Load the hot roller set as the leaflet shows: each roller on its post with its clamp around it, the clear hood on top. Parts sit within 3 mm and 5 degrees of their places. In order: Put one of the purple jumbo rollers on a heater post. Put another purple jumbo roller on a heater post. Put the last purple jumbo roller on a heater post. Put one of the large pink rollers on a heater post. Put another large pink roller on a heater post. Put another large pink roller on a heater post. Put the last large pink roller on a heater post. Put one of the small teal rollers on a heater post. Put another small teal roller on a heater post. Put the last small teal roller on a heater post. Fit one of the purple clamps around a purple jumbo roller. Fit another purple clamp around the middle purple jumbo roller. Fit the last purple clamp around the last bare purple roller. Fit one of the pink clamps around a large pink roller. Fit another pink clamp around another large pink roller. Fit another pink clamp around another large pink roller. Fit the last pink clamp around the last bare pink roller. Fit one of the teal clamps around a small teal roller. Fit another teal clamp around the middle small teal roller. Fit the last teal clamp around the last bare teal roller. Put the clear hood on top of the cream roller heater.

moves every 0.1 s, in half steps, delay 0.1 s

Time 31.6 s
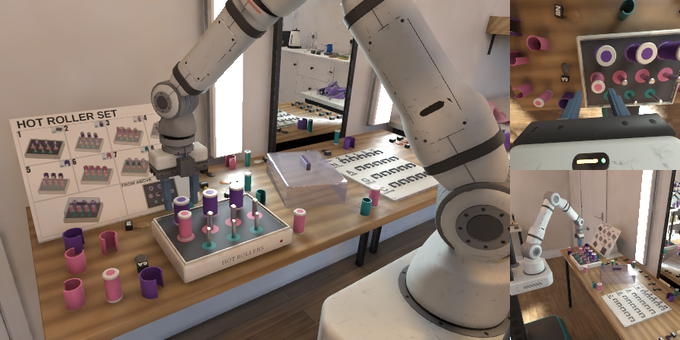C524 R460592420500600500582500558048e527477387

R438502423500486500500
R437528422500486500500
R437538422498486501500
R441542424498486501500
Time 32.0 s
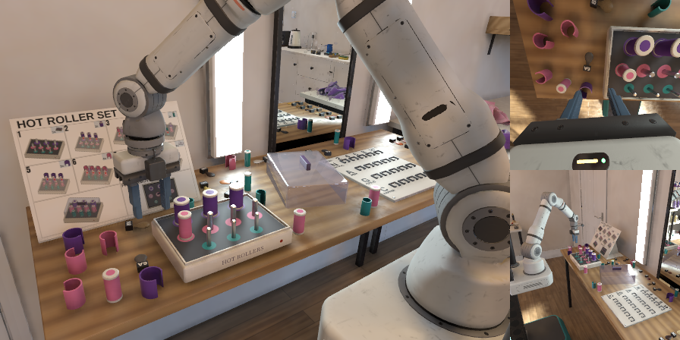C524 R449592406501600500576499565048e521479382

R444544429498486501500
R455546441501490502500
R465544454501492502500
R477536472
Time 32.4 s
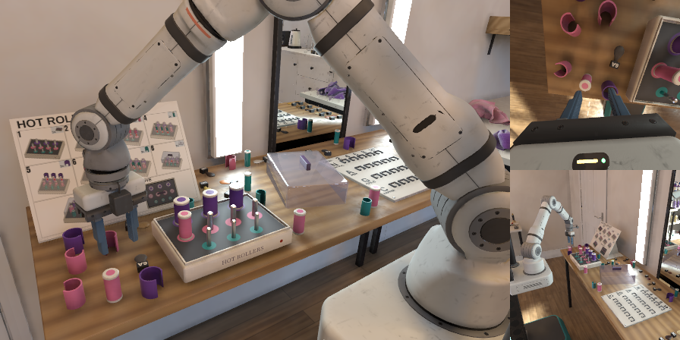C524 R436603391500600500569499572048e509489376

R488528486498496501500
R497516495
hold
hold
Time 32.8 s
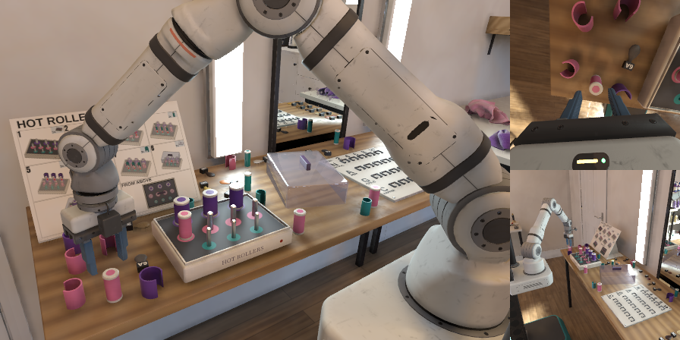C524 R434608388500600500567500574048e506491375

hold
R502516503
R502532503
R502544503
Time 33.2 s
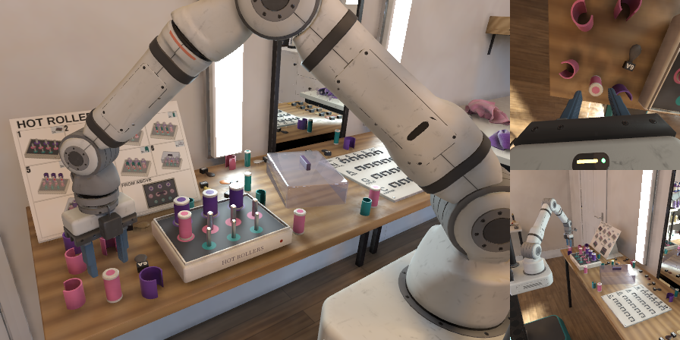C524 R434610388500600500567500574048e506492376

R501544502
R500534500
R500522500
hold
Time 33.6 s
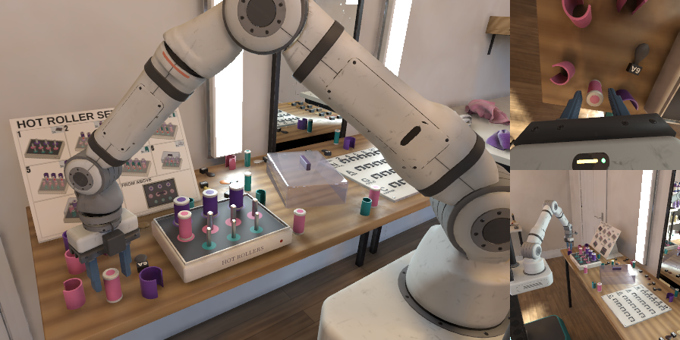C524 R434619388500600500567500574048e502497376

R500502500
R500500500500500500473
hold
hold
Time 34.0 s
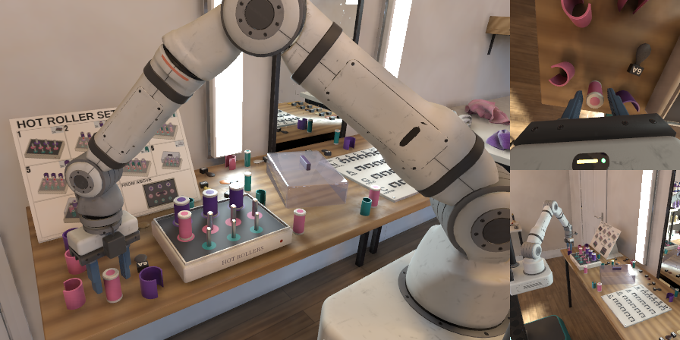C524 R434619388500600500567500574037e502497376

hold
hold
hold
R500496500
R502484499500500500490
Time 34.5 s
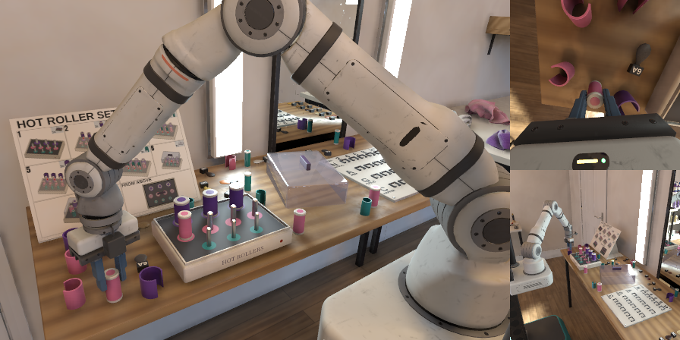C524 R434619388500600500567500574029e502497376

R502466499
R505440504500502500500
R510420512500506500500
R526412529500508500500
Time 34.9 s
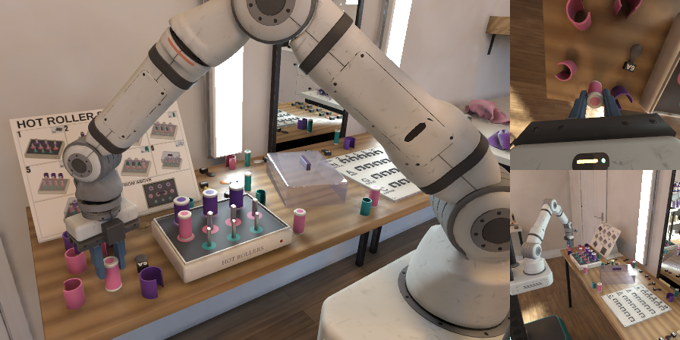C524 R435610389500600500568500573029e505493376

R540416543500510500500
R554428558499510498500
R564442568501512497500
R570456574501512497500
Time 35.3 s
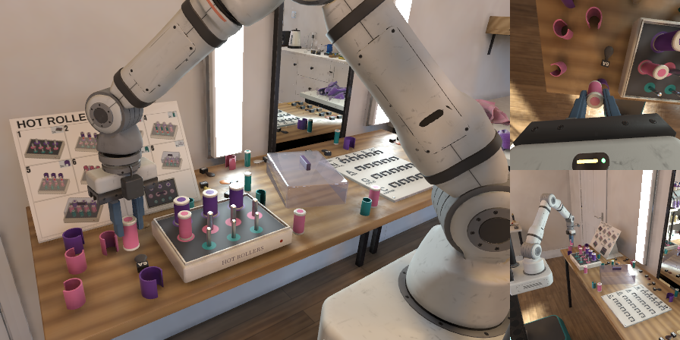C524 R444593399500600499573501568029e517482379

R572466577502512499500
R573472579500512500500
R573478579500512500500
R573486579501512497500
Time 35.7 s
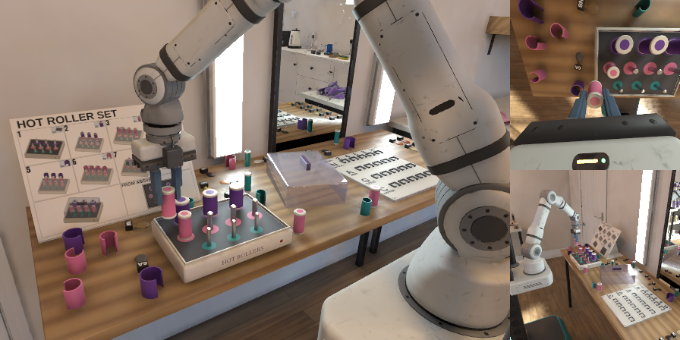C524 R460586415500600499579501561029e528475384

R572494577501510497500
R561510568502508499500
R548526552502506499500
R529532529502504499500
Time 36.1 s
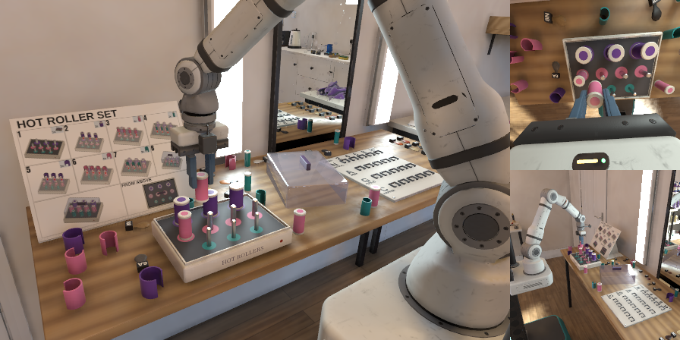C524 R474586430500600499583500555029e536472390

R513530513500504500500
R504518502500502500500
R500506500
hold
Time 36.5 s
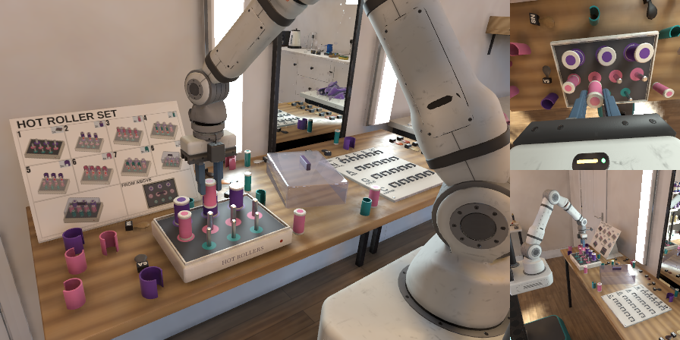C524 R477592433501600500584500554029e536473393

hold
R500512500
R500524500
R500530500
R500530500
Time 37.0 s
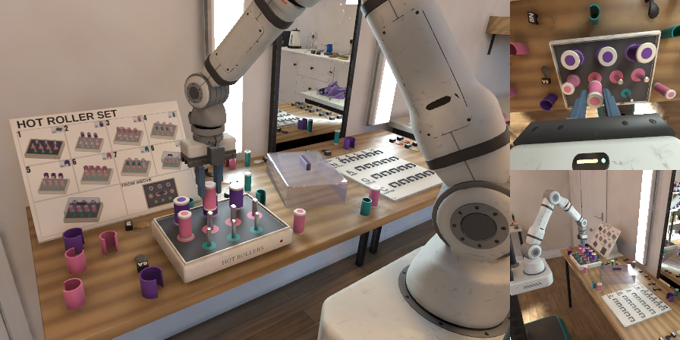C524 R476594433501600500584500554029e534474394

R500534500
R500540500
R500542500
R500536500
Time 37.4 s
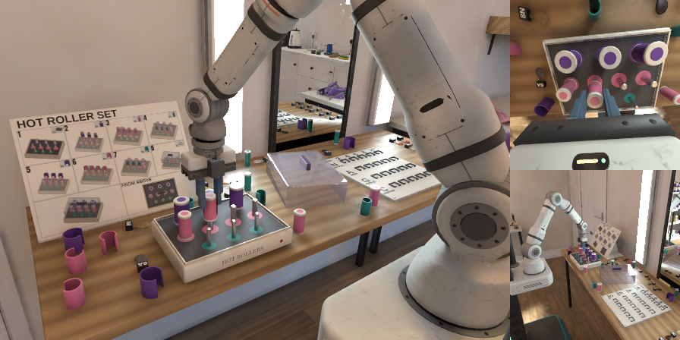C524 R476602433501600499584500554029e531477396

R500526500
R500516500
R502508499
R502504499
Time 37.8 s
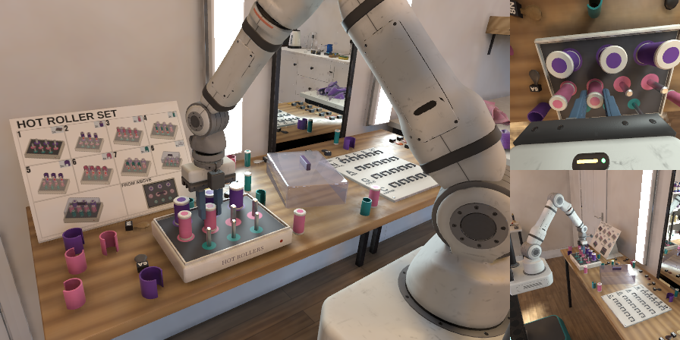C524 R476608433501600500584500554029e528480398

hold
R500504500500500500500
hold
hold
R500504500500500500513
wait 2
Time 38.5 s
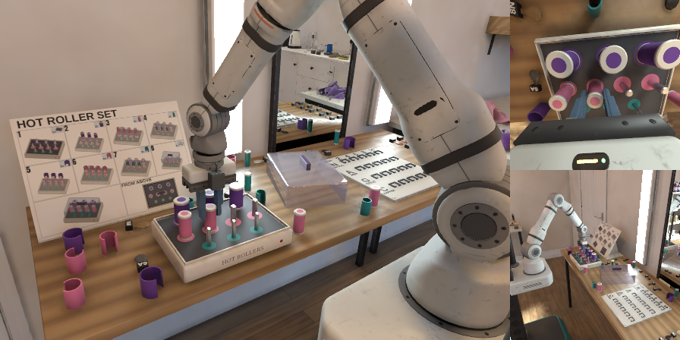C524 R476608433500600500584500554029e528480398

hold
R502496499
R502484499
R500468500500502500507
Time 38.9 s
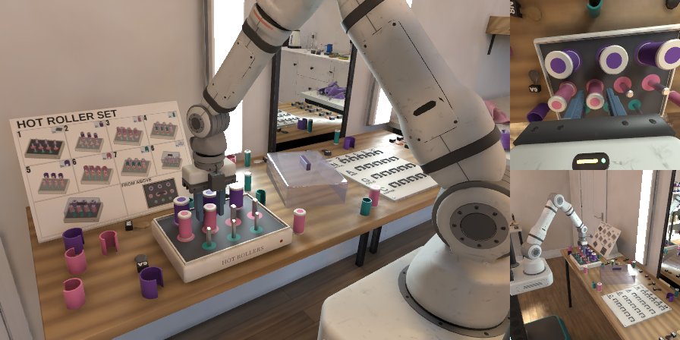C524 R476608433500600500584500554042e528480398

R504444502500506500500
R514426503500512500500
R540424510500522500500
R564438518500530500500
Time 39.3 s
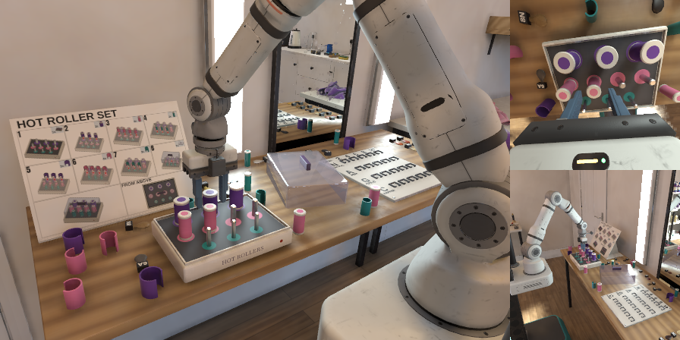C524 R479595433500600500588500548049e537473394

R581466526500534500500
R590494528499534498500
R591516526499534498500
R589524526500536500500
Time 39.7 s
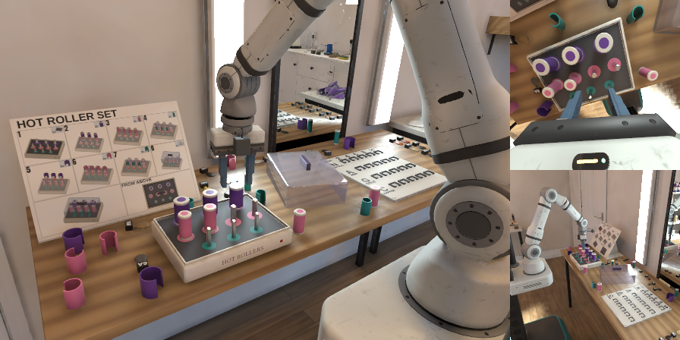C524 R494589438500600500596500528049e546468393

R586528525500536500500
R587530527500536500500
R587536527502534499500
R586540525502532499500
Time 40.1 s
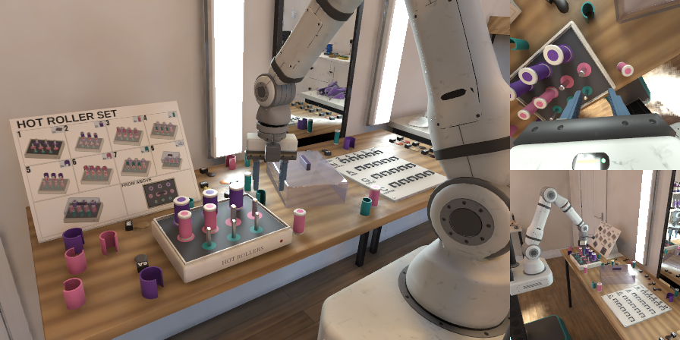C524 R512595443499600499600501502049e553467396

R576540522502526499500
R560540518499520498500
R538536511499514498500
R519528507502508499500
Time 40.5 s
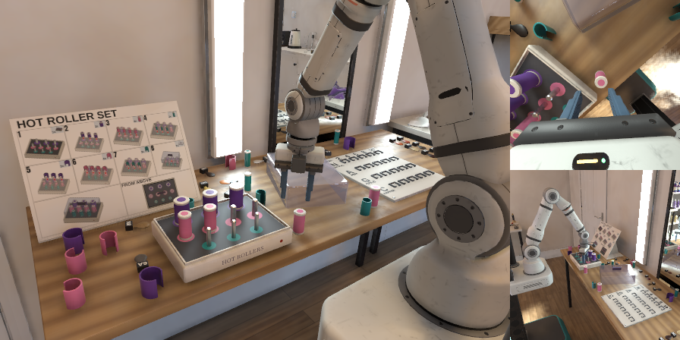C524 R528604448499600500598500482049e556469402

R508516502
hold
hold
hold
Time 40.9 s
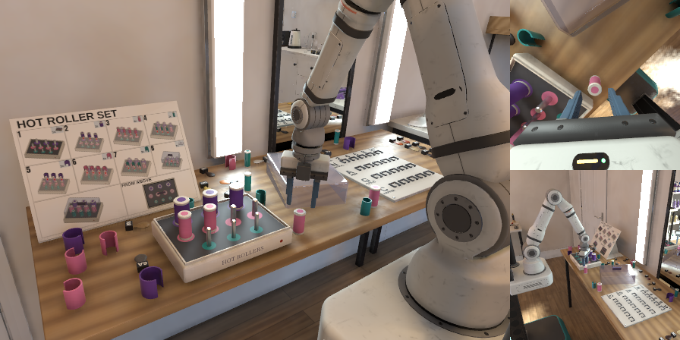C524 R531608448500600500598500479049e556470405

R500514500
R500532500
R500546500
R500548500
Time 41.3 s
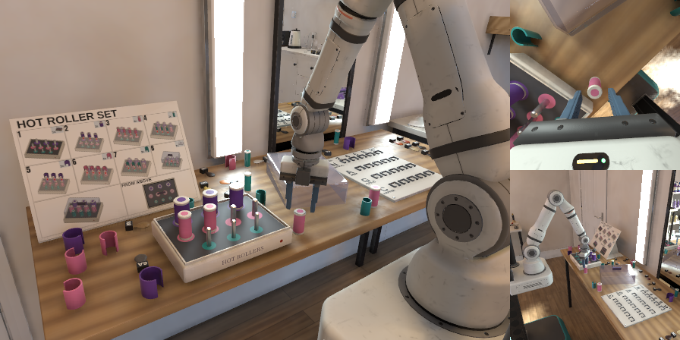C524 R531612448500600500598500479049e554472408

R500536500
R500522500
hold
hold
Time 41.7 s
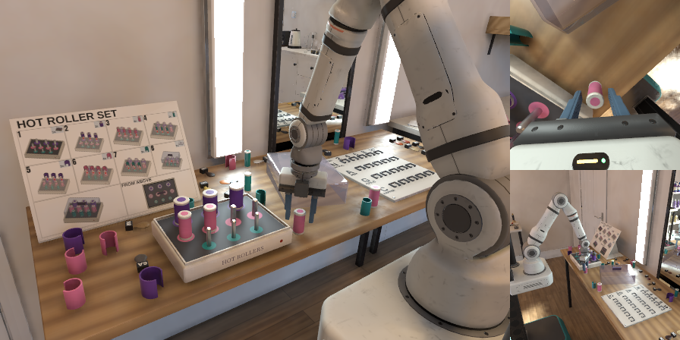C524 R531619448500600500598500479049e551476414

R500500500
R500500500500502500473
hold
hold
hold
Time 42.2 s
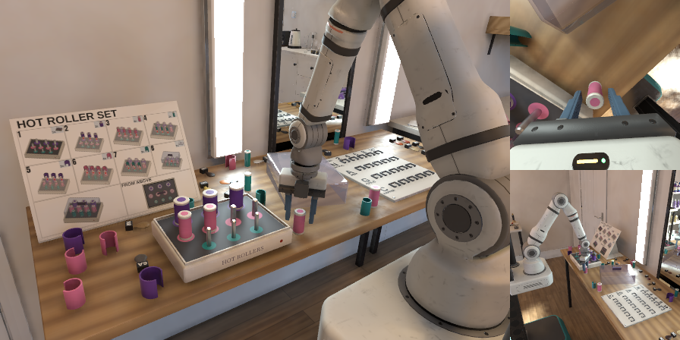C524 R531619448500600500598500478046e551476414

hold
hold
hold
hold
R500490500500498500490
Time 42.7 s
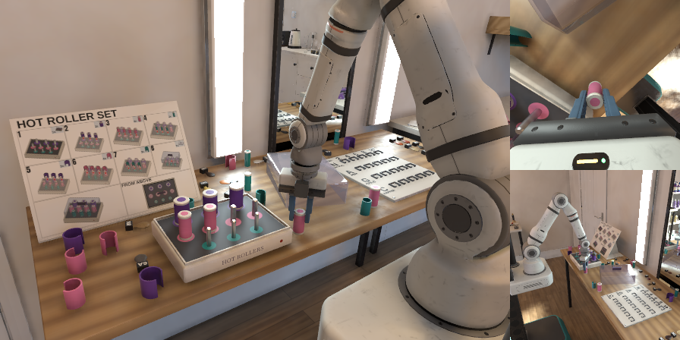C524 R531619448500600500598500478029e551476414

R500474500
R498452497500494500500
R493428497500484500500
R481414496499474498500
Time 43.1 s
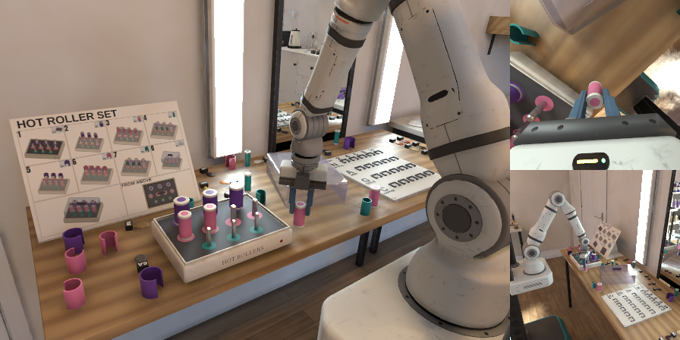C524 R530612448500600500598500482028e553473410

R465414494499468498500
R451428491500464500500
R439444487498462501500
R429458487498462501500
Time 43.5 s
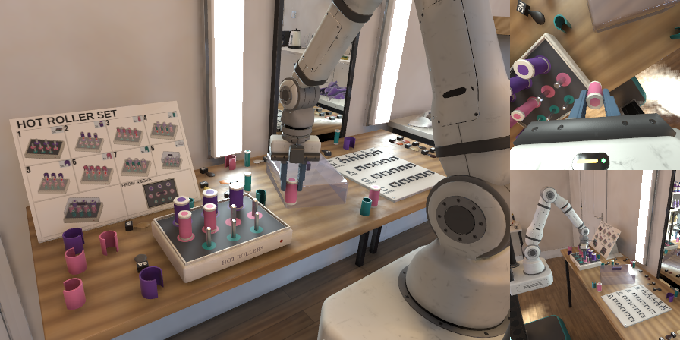C524 R522595447500600500600500506028e557466398

R425470487500462500500
R421478485500462500500
R415484484498464501500
R415490484498466501500
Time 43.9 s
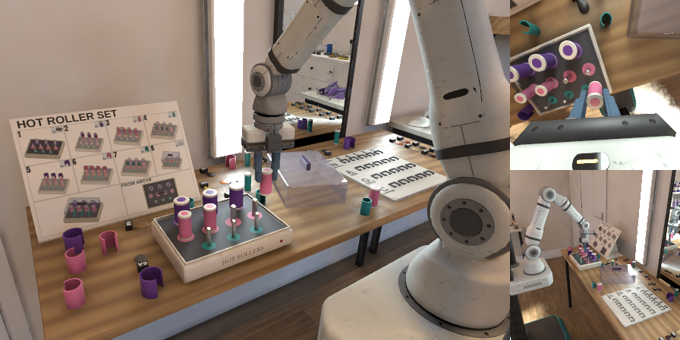C524 R506589444500600500594500534028e553466394

R419498486500470500500
R437508488500476500500
R460520493500484500500
R482520498498492501500
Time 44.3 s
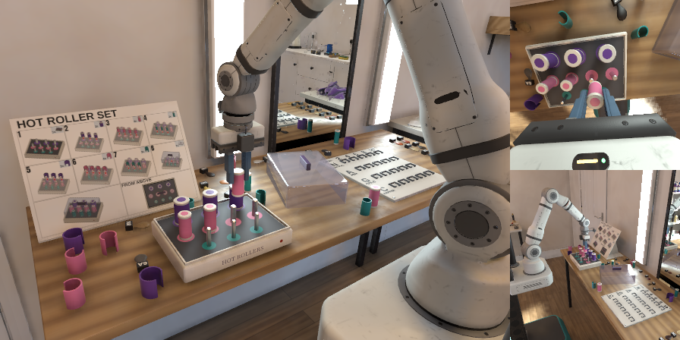C524 R490590441501600500585499553028e543470395

R494510499
hold
hold
hold
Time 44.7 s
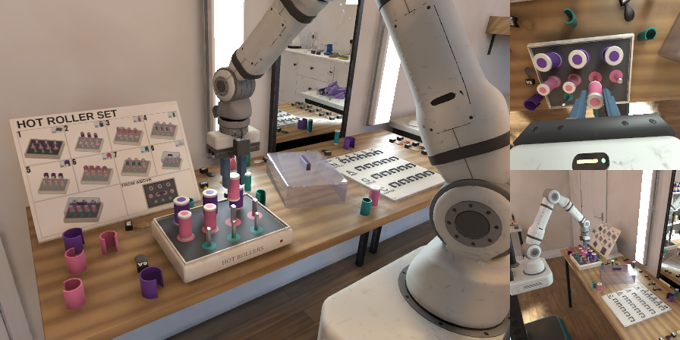C524 R489592441501600499584500554028e542471396

R500512500501500502500
R500526500
R498532501
R499530503
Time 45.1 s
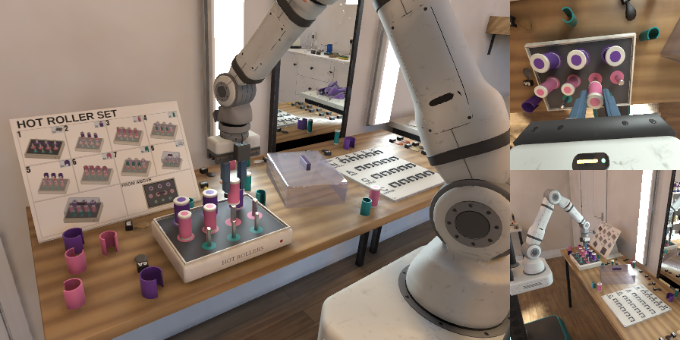C524 R489596441500600499584500554028e540473398

R500534500
R502540499
R500542500
R500536500
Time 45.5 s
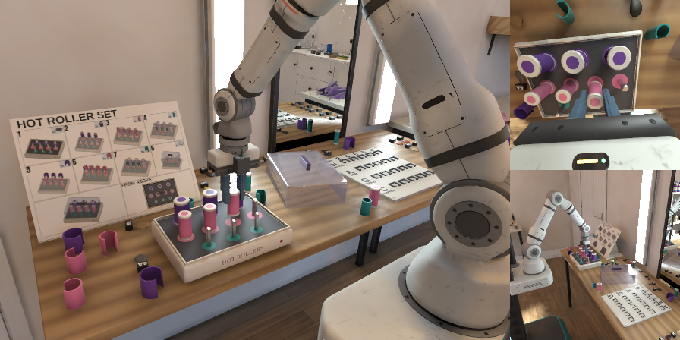C524 R489604441500600499584500554028e536476401

R502526499
R500518500
hold
R500504500
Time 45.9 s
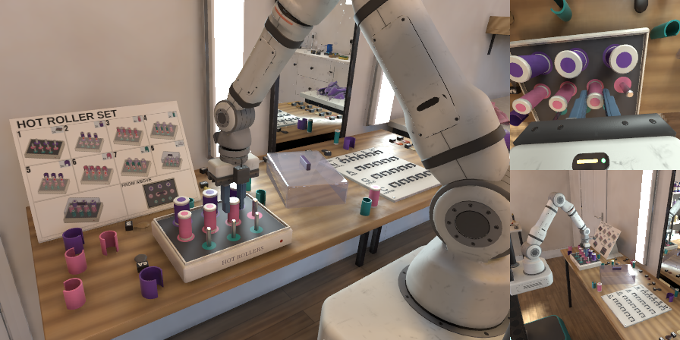C524 R489608441500600499584500554028e534478402

hold
hold
R500504500500500500513
hold
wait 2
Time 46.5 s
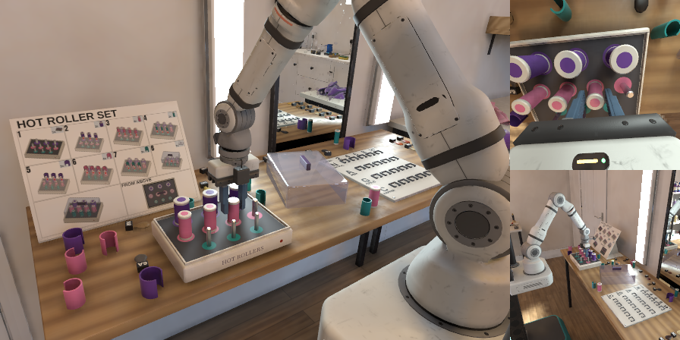C524 R489609441500600500584500554041e534478403

R500490500
R500476500
R503454501500502500507
R508434502500504500500
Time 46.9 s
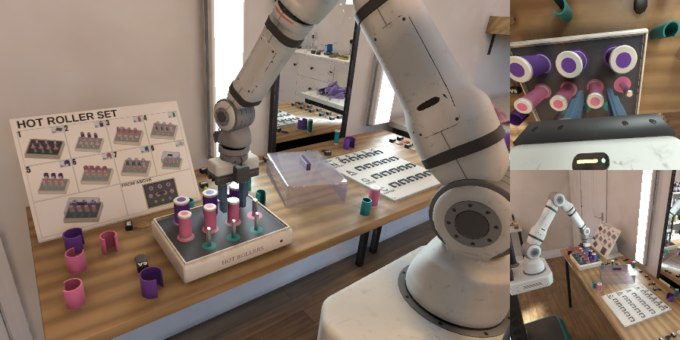C524 R489606441500600500584500554041e535477402

R527424511500506500500
R553426523500508500500
R576444532500510500500
R590466539500512500500
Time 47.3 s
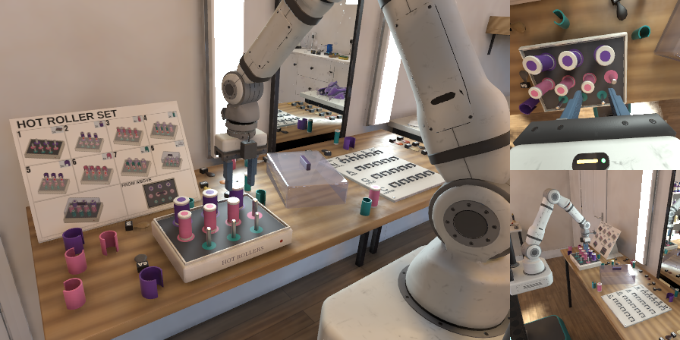C524 R495592444499600500587501550048e545470397

R595488543501514497500
R598504544501514497500
R598512544502514499500
R599516545500516500500
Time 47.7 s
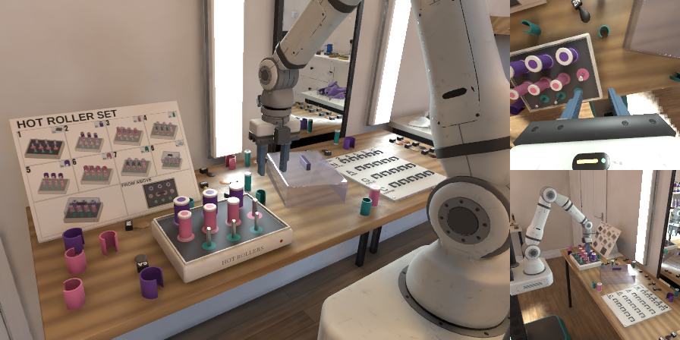C524 R515588452500600500591500542048e556466397

R601518544499516498500
R598520544501516497500
R598520544501516497500
R599518543502516499500
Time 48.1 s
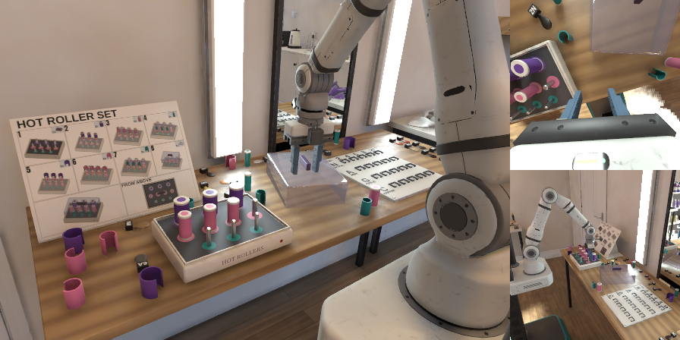C524 R538592462500600500596500529048e565467403

R599518545502516499500
R598518544502516499500
R598520544499514498500
R599520543499514498500
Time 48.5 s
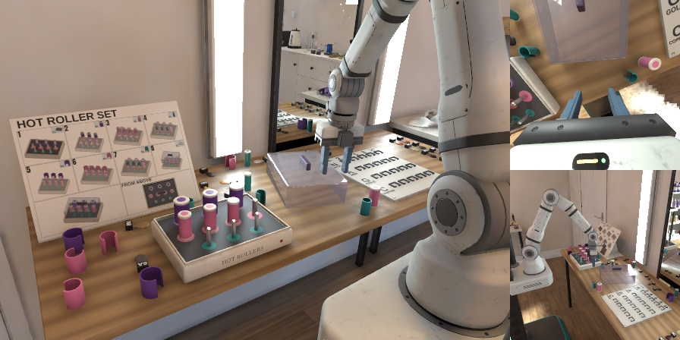C524 R559596471499600500598501518048e572469410

R598522544502514499500
R595526543502512499500
R584528538501510497500
R571530532501508497500
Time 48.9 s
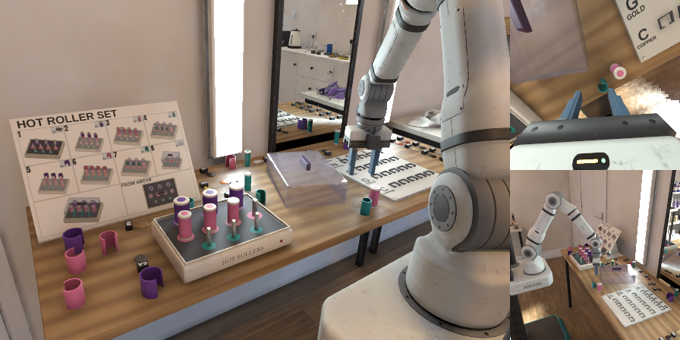C524 R577600479499600500600501510048e579473416

R551530524502506499500
R531528515
R513522506500502500500
R504510502
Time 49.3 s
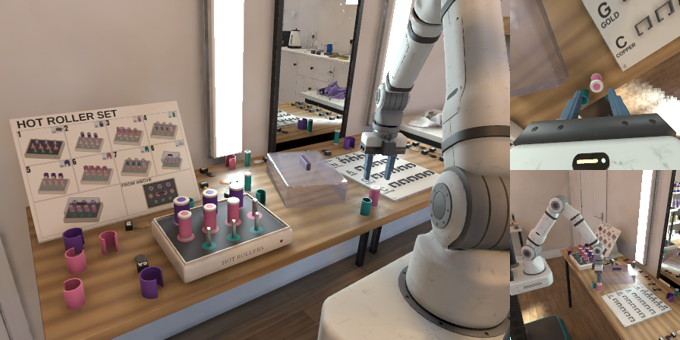C524 R589606484500600500600500505048e584477423

hold
hold
hold
R498514501
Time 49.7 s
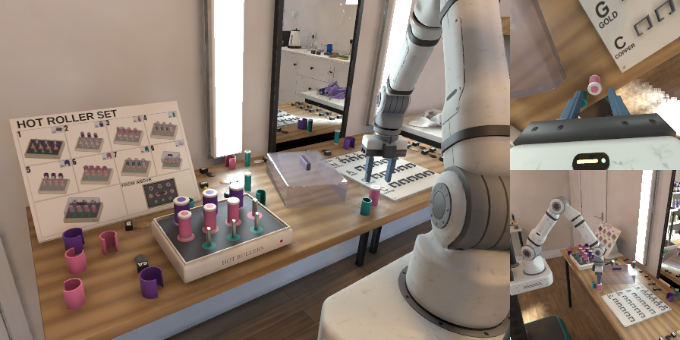C524 R589608485500600500600500505048e585478424

R498532501
R498544501
R500546500
R500536500
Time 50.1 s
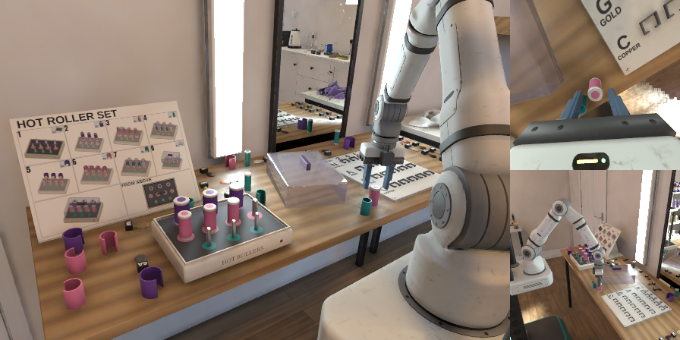C524 R589615485500600500600500505048e585481428

R500522500
R500508500
hold
hold
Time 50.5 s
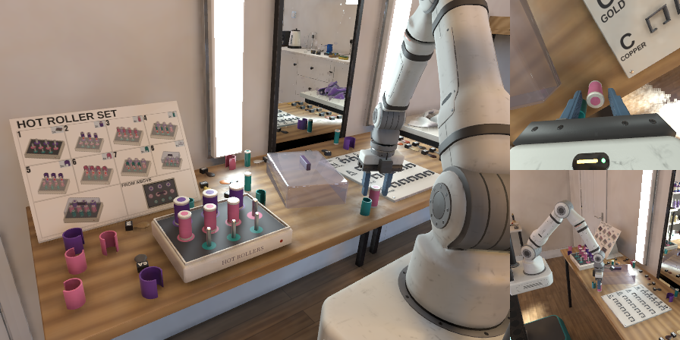C524 R589619485500600500600500505048e585484431

R500500500500500500473
hold
hold
hold
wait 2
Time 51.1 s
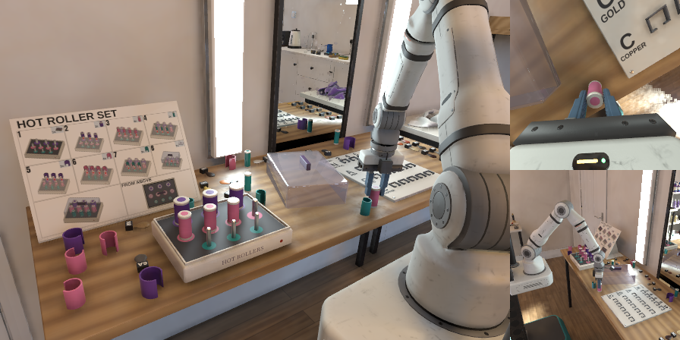C524 R589619485500600500600500505030e585484431

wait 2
R500490500500500500490
R500474500
R496452498
R488428493499496498500
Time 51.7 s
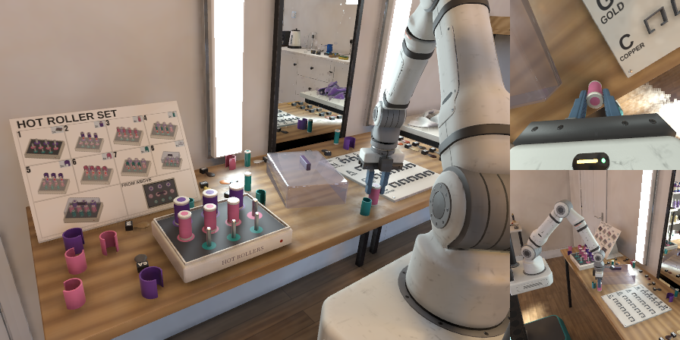C524 R589616485500600500600500505029e585483430

R470416486499490498500
R444418477500486500500
R423432467500486500500
R408448462500484500500
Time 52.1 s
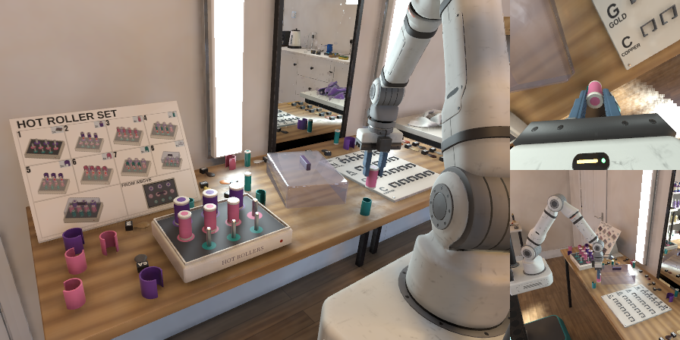C524 R583600482500600500599500511029e581474418

R401464457498482501500
R396476458498482501500
R395484456498482501500
R393486457498480501500
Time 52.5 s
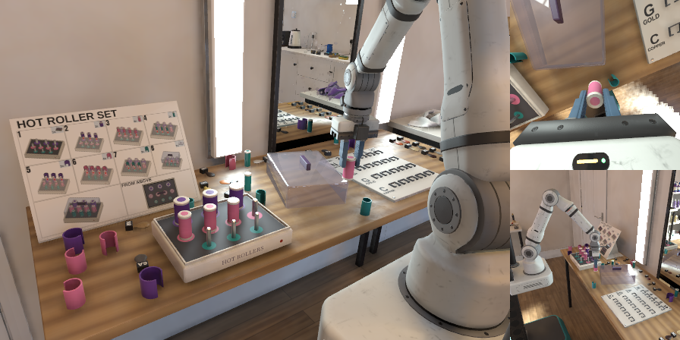C524 R559591473501600500597499525029e571467406

R394490455498480501500
R394490455499482503500
R392490456499482503500
R393490457498482501500
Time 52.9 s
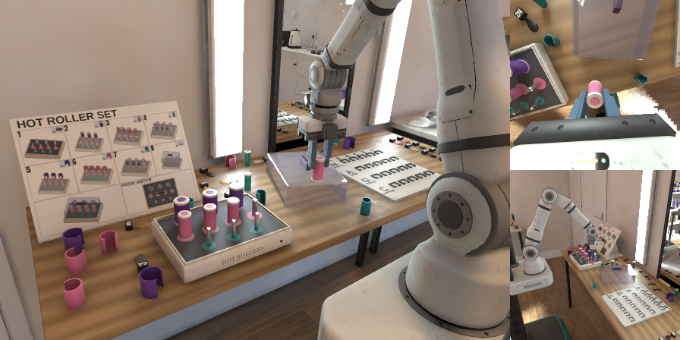C524 R537589463501600500593499538029e563466401

R393494457498482501500
R395498456498484501500
R402502459498486501500
R413508466500490500500
